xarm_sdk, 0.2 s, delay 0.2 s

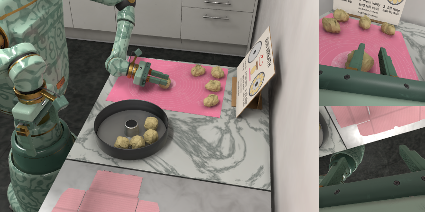R 342 -418 308, 0 0 -100, 0 -100 0, 110. L 491 229 49, 97 9 -22, 9 -100 0, 30. Base. Camera 794 -999 964, -20 74 -64, 97 26 0
right.set_servo_cartesian([342.0, -418.2, 307.6, -179.8, -0.2, 0.0])
right.set_gripper_position(850)
left.set_servo_cartesian([490.7, 228.6, 48.9, -178.7, -77.6, 4.0])
left.set_gripper_position(233)
base.move(0.0, 0.0, 0.0)

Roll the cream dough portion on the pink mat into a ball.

right.set_servo_cartesian([342.1, -418.0, 307.9, -179.8, -0.2, 0.0])
left.set_servo_cartesian([505.4, 303.2, 45.9, -179.3, -77.9, 4.7])
base.move(0.1, -0.1, 0.0)
